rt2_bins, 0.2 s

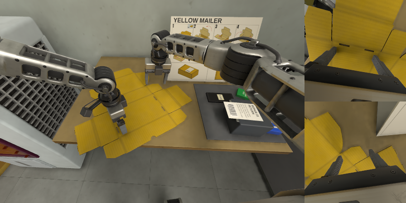R 593 -76 37, 6 7 -100, -1 -100 -7, 80. L 399 99 15, 0 0 -100, 92 40 0, 109. Base. Head -6 50. Camera 114 -8 452, 64 -7 -76, -11 -99 0

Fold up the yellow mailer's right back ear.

0 129 128 128 128 128 128 70 128 128 128 128 128 128 0 128 128 128 128 128
